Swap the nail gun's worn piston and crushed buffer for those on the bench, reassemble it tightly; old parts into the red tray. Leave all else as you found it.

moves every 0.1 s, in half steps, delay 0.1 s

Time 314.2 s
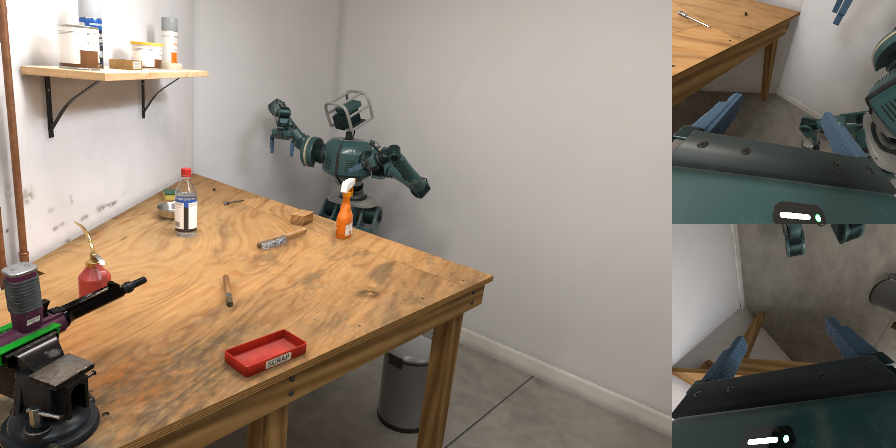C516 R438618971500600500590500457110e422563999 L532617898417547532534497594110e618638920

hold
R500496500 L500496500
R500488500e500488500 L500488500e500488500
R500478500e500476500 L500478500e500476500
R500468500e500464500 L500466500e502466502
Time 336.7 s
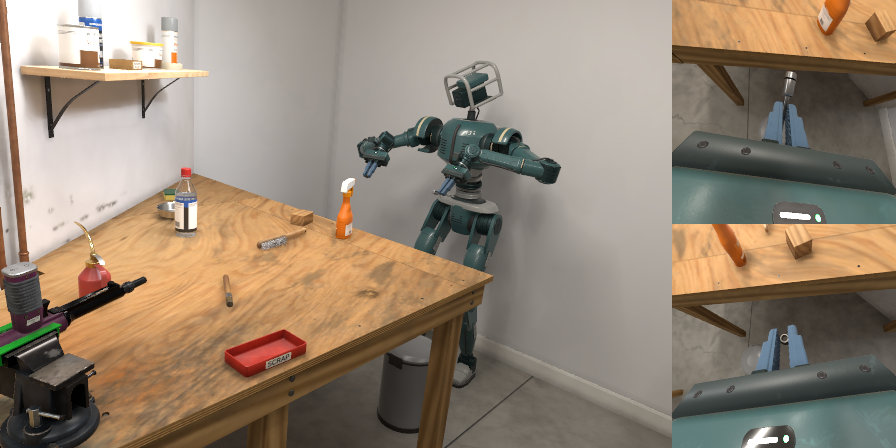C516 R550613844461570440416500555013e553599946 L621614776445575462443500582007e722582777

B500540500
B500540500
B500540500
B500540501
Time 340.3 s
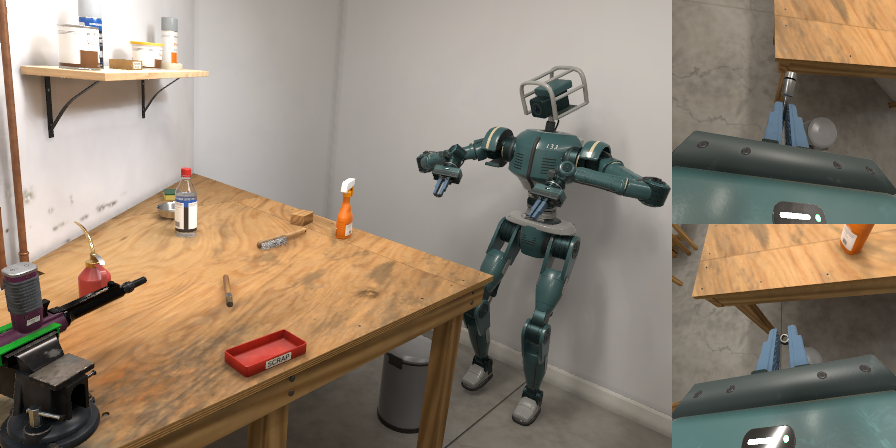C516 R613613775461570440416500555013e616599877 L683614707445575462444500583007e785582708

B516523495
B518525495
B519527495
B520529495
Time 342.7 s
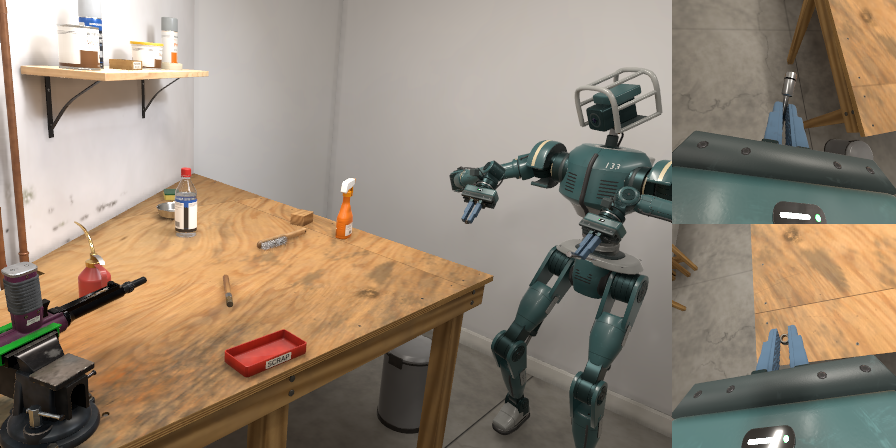C516 R620613682454570445424500565013e636599781 L681614606441575470454500589007e782582592

B525535493
B524534493
B523533494
B522531494
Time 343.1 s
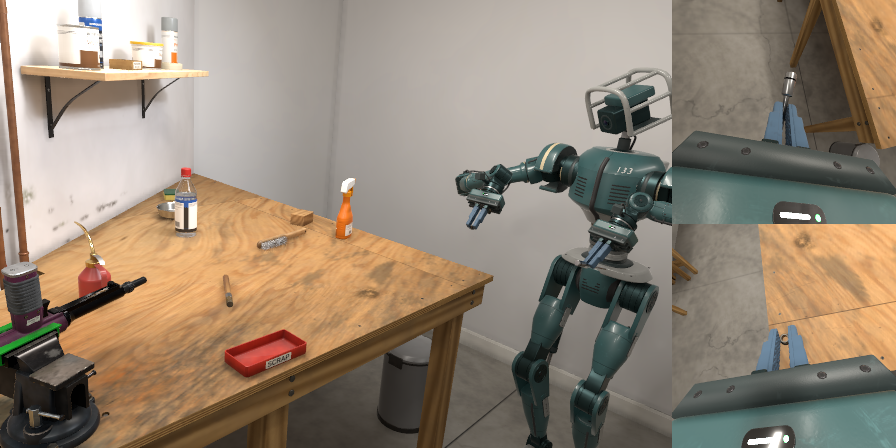C516 R620613665452570446425500567013e638599765 L680614587440575471456500590007e780582573

B521529494
B519527495
B518525495
B516523495
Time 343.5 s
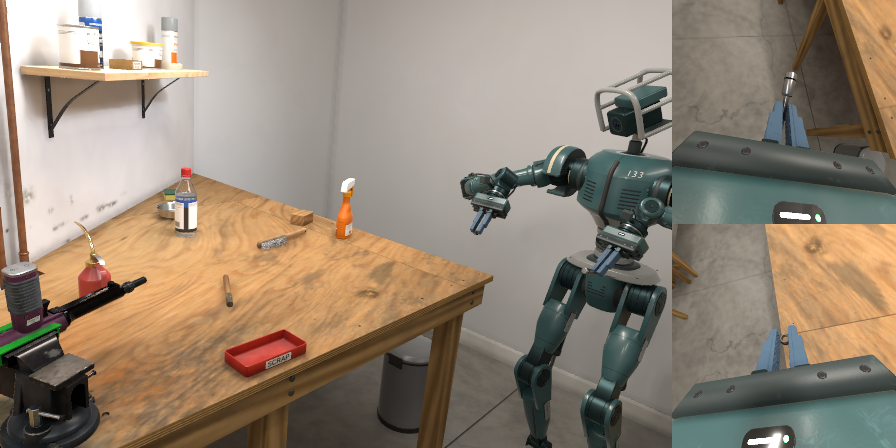C516 R620614653452570447426500568013e640599753 L678614575440575472457500590007e779582558

B515521496
B513519497
B512516497
B510514497
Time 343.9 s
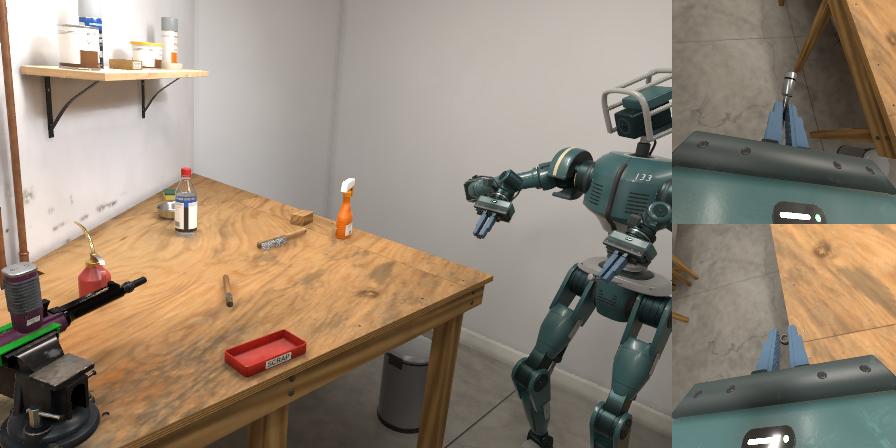C516 R620613644451570448427500568013e640599744 L677614565439575472459500591007e777582548

B508512497
B506509498
B505507499
B503504499
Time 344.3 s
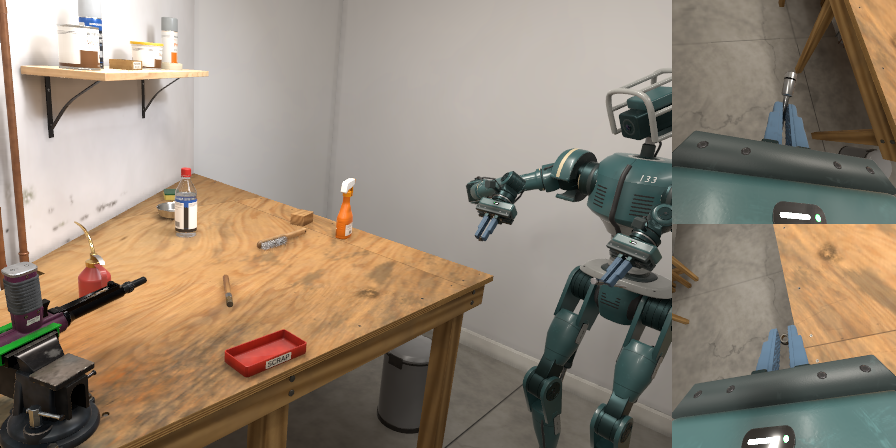C516 R620613640451570448428500569013e641599739 L677614560439575473459500591007e776582543

B502502499
B504503498
B511507494
B520512488
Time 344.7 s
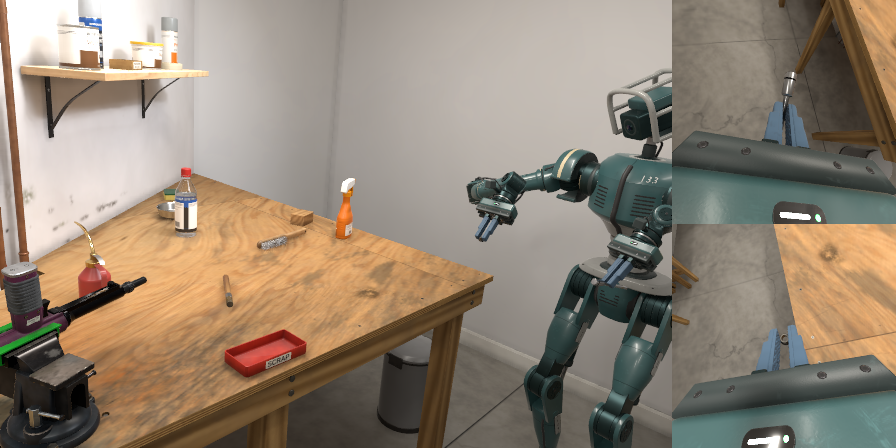C516 R619613639450570448428500569013e641599738 L676614559439575473460500591007e775582540

B529518483
B536522479
B542526475
B547529472
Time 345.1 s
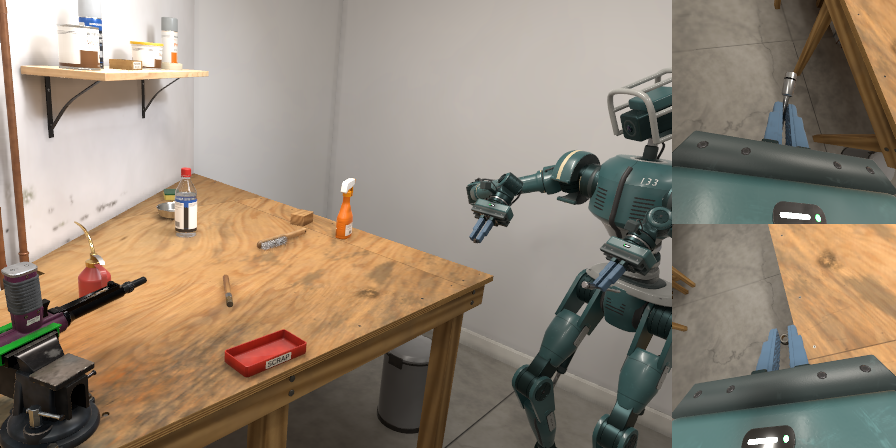C516 R611613632448570451432500573013e638599729 L663614549438575476465500594007e760582523

B552532469
B555533467
B558535465
B559535465
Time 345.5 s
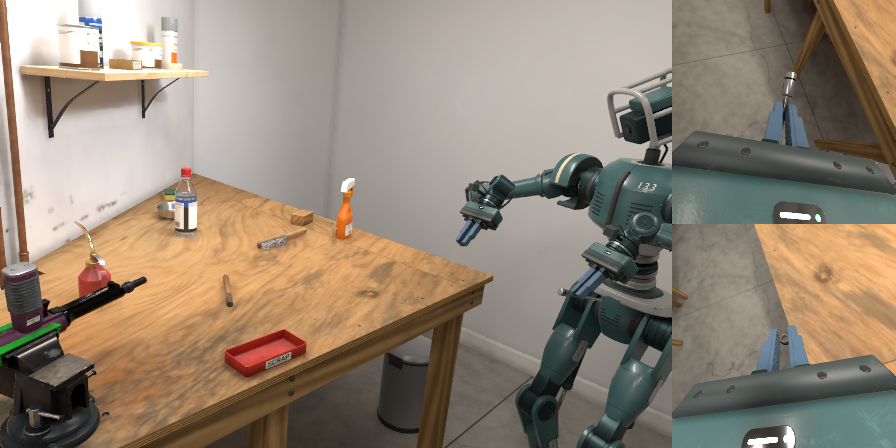C516 R595613620443570457440500580013e633599715 L638614532436575483475500597007e734582498

B559535465
B557534466
B554533467
B550531469
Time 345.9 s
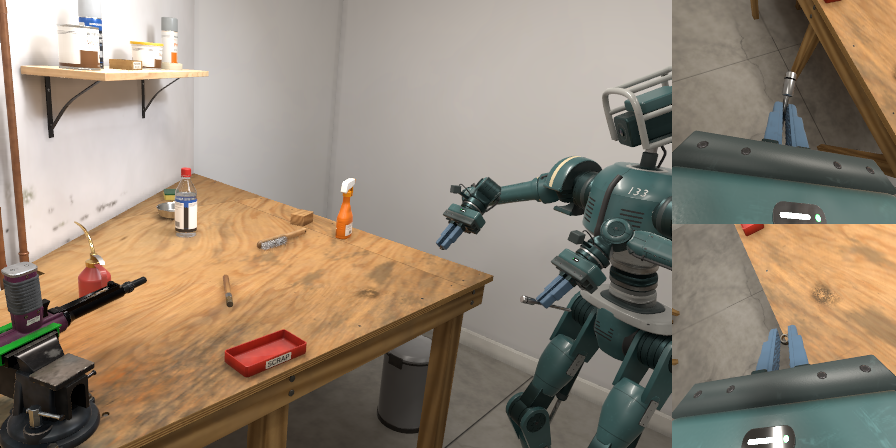C516 R580614611439570462447500585013e626599701 L615614519434575489484500599007e704582475

B546528472
B540524476
B533520480
B525516485
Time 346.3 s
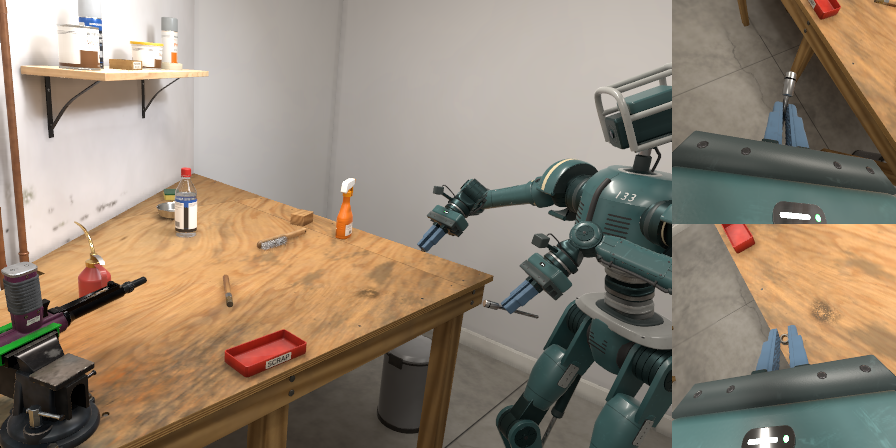C516 R567614604436570467454500589013e620599691 L594615511434575495492500600007e681582460

B518511490
B509506494
B503502497
B502503498
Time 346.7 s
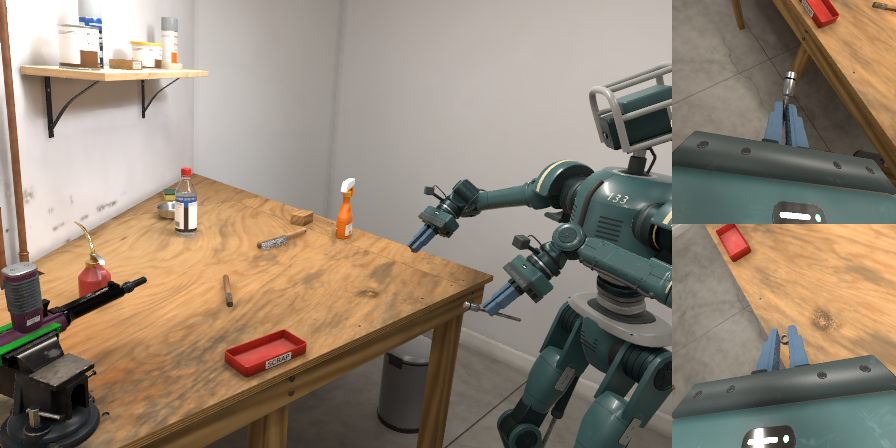C516 R562614602436570469457500590013e618599689 L587615508434575496494500600007e674582456

B505506496
B509509492
B512512489
B515515487
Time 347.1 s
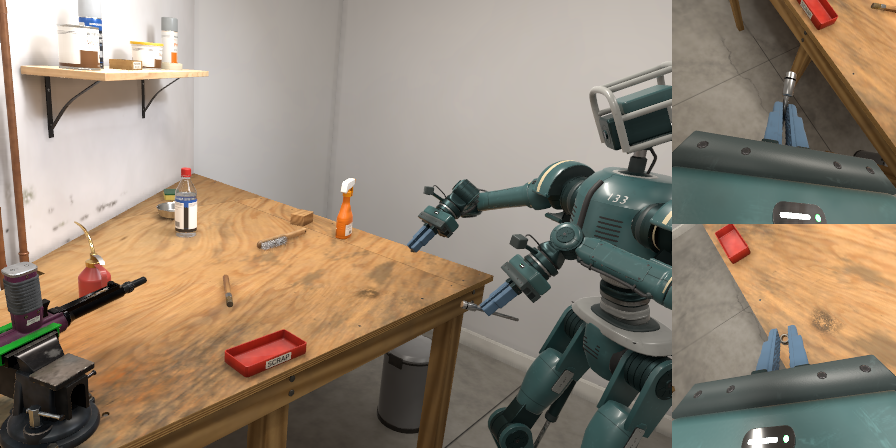C516 R560613601435570470459500591013e618599686 L583614506433575498497500600007e669582453

B518518485
B520520483
B522522480
B525525478
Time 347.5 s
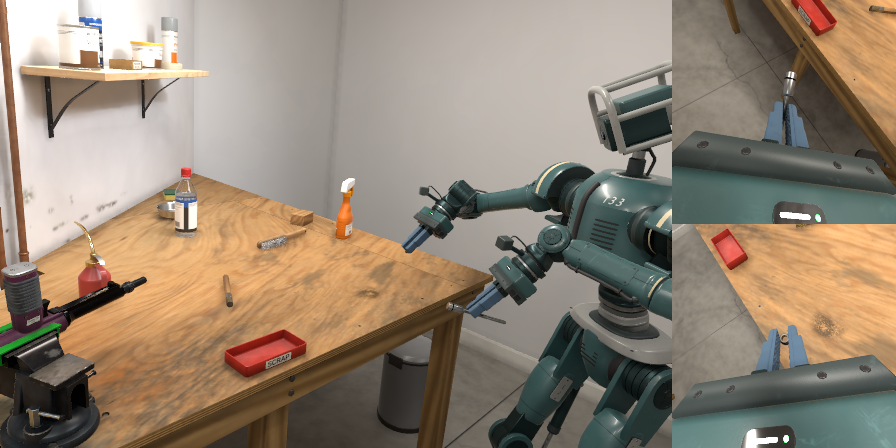C516 R555613598433570474463500593013e617599680 L573614502433575501502500600007e656582444

B528527476
B530529474
B531531472
B533533470
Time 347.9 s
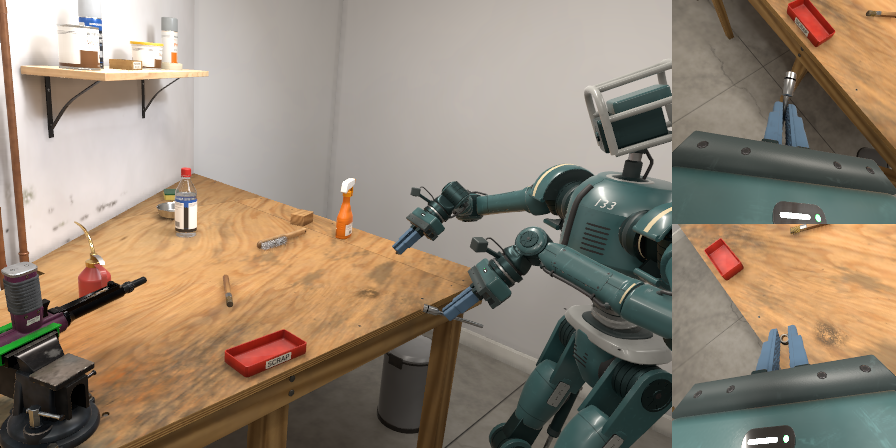C516 R547614594432570479471500596013e615599671 L558614497434575506509500600007e636582433

B535534469
B536536468
B537537467
B538538466
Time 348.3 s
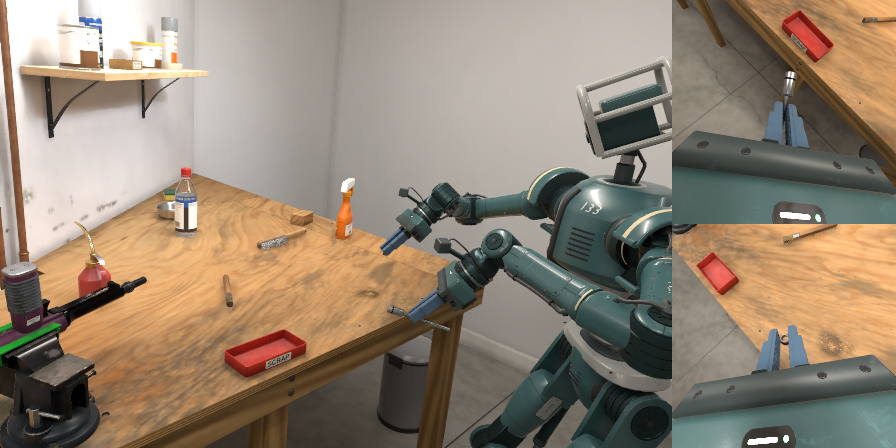C516 R538614591430570485479500598013e612599660 L541614493435575512517500598007e610582421

B539538466
B540538466
B540539465
B540539465
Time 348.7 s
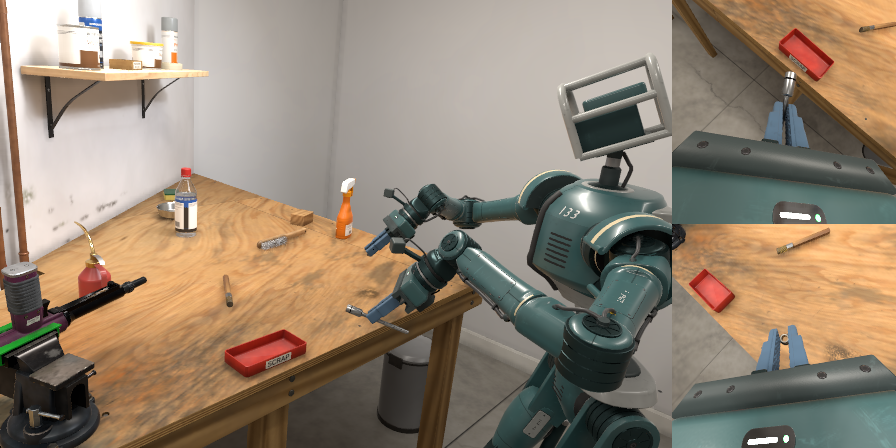C516 R527613587429570492489500599013e607599649 L519614490436575518527500596007e581582411

B540538465
B540538465
B538538466
B537537467
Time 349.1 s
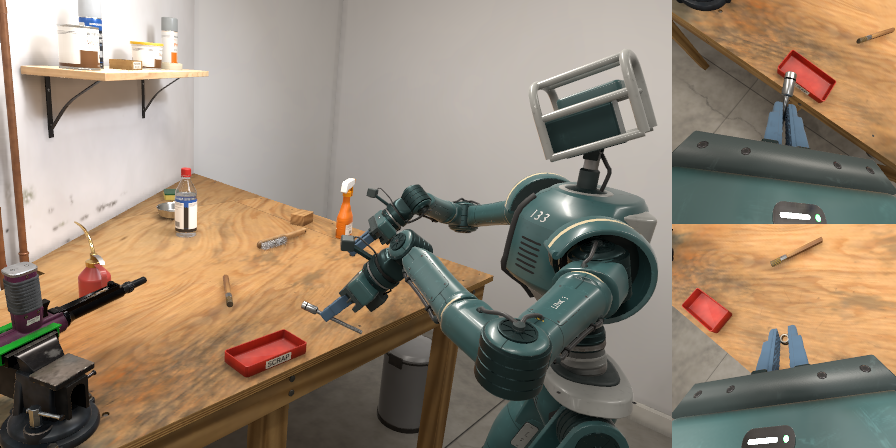C516 R515614585428570499499500600013e601599638 L497614489438575525537500593007e551582404

B536536468
B535534469
B534533471
B532531472
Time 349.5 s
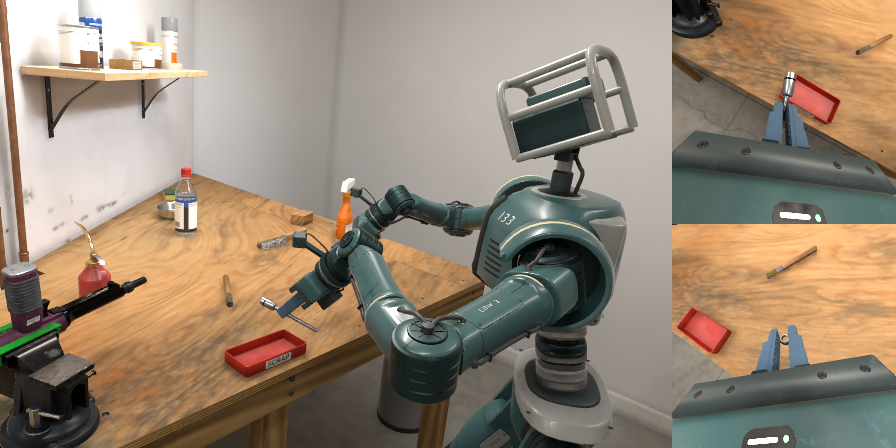C516 R503613584429570507510500600013e595599629 L475614490441575531547500588007e523582401

B529529474
B527527476
B525525478
B523523479
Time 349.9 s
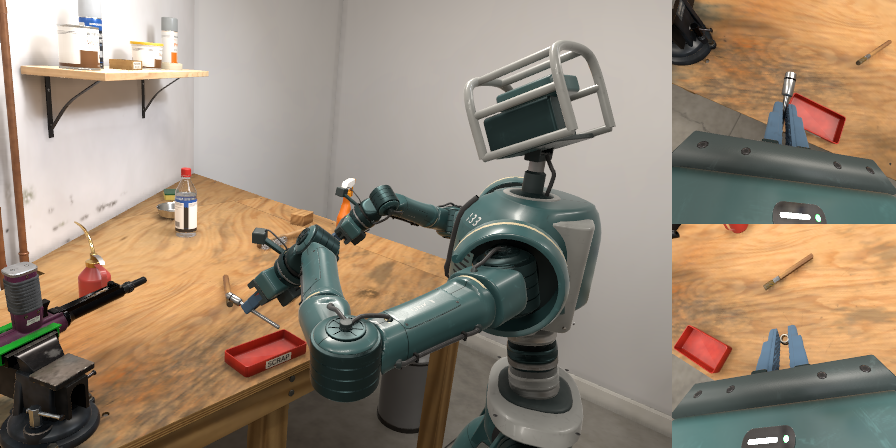C516 R495613584429570512516500599013e590599622 L462614492443575535553500585007e501582400

B520521482
B517518484
B515515487
B512512489
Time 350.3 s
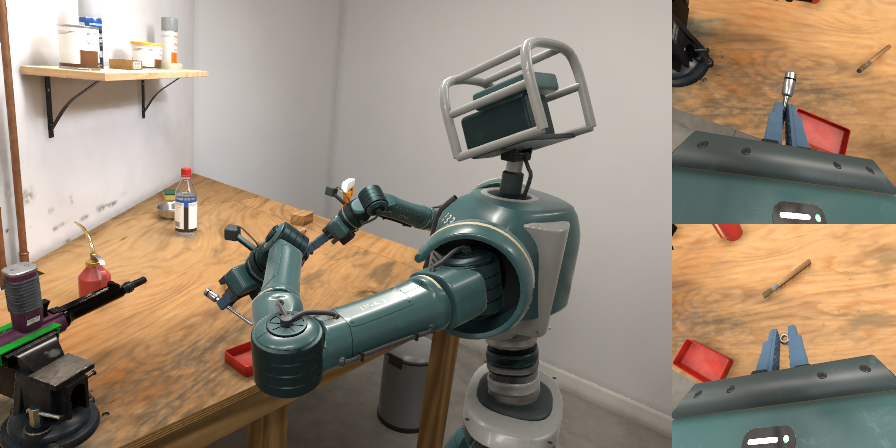C516 R489613584430570515522500598013e586599617 L451614494445575538557500582007e486582400

B509509492
B506506495
B503503497
hold
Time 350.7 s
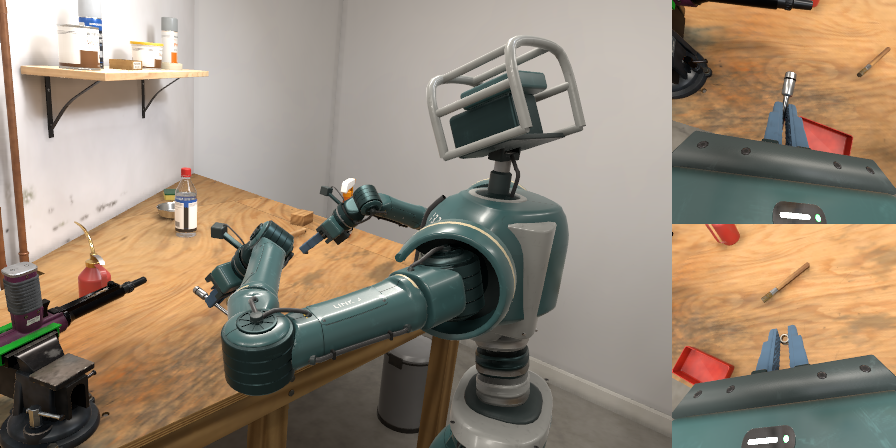C516 R487613584430570517524500597013e584599616 L446614495446575539559500581007e481582400

hold
hold
hold
L496502499500498500500
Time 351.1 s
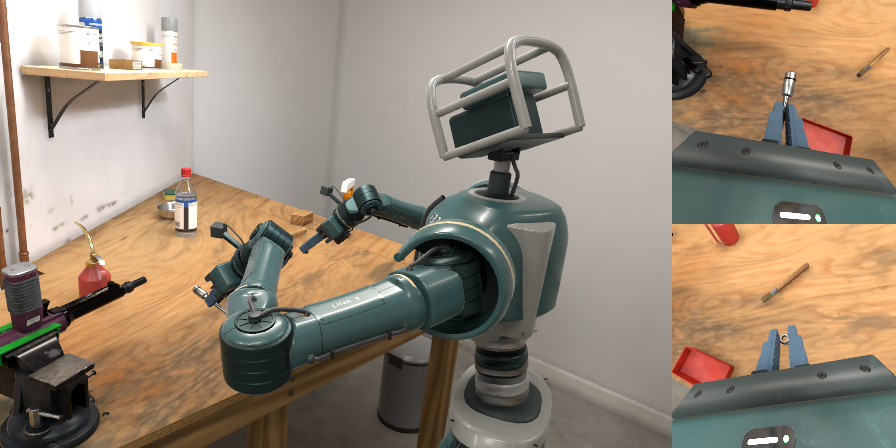C516 R487613585430570517524500597013e585599616 L446614496446575539559500581007e481582400

L484510500501488496500
L465524501501474490500
L445538502502458484500
L429546502503446482500
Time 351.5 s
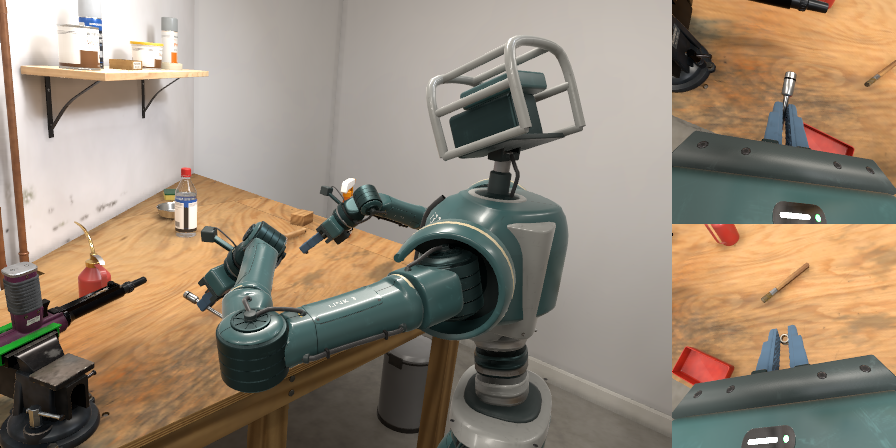C516 R487613585430570517524500597013e585599616 L439619496445578530543496590007e478585406

L421552500502440484500
L417554500500436486500
L417556498498436486500
L417554500496436489500
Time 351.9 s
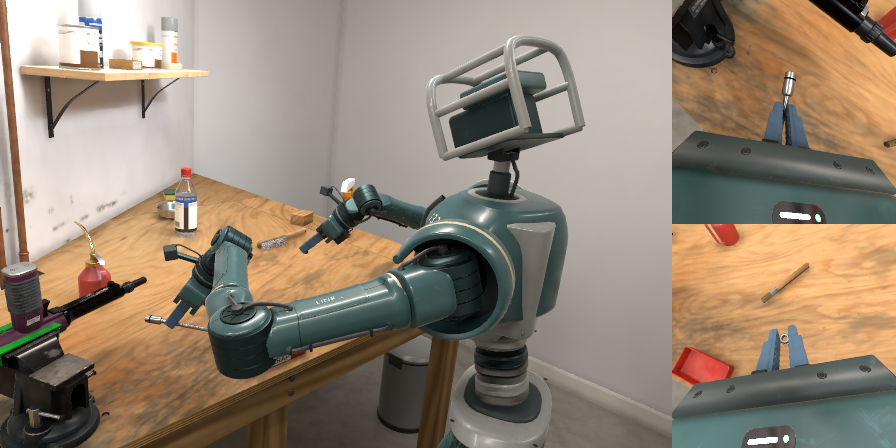C516 R487613585430570517524500597013e584599616 L422631496448585504498493600007e474590423

L419552498495436493500
L425548499495440495500
L443550500494456497500
L464554501494472501500
